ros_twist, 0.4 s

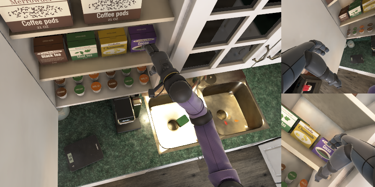R 522 -496 785, 51 -34 -79, 61 -51 61, 83, tips 17 -11 104, 26 92 107, 7 92 107. L 351 -24 957, 0 0 -100, -100 0 0, 83, tips 17 11 104, 26 -92 107, 7 -92 107. Camera 371 -61 1449, 14 -41 -90, -85 -52 10

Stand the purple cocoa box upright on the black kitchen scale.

right_twist: {linear: {x: 0.037, y: -0.014, z: 0.047}, angular: {x: 0.14, y: 0.23, z: -0.24}}
right_gripper: {position: 0.083}
right_thumb: {thumb_x: 0.000, thumb_y: 0.000, thumb_z: 0.000}
right_index: {index_x: 0.000, index_y: 0.000, index_z: 0.000}
right_middle: {middle_x: 0.000, middle_y: 0.000, middle_z: 0.000}
left_twist: {linear: {x: -0.001, y: -0.001, z: 0.000}, angular: {x: 0.00, y: 0.00, z: 0.00}}
left_gripper: {position: 0.083}
left_thumb: {thumb_x: 0.000, thumb_y: 0.000, thumb_z: 0.000}
left_index: {index_x: 0.000, index_y: 0.000, index_z: 0.000}
left_middle: {middle_x: 0.000, middle_y: 0.000, middle_z: 0.000}
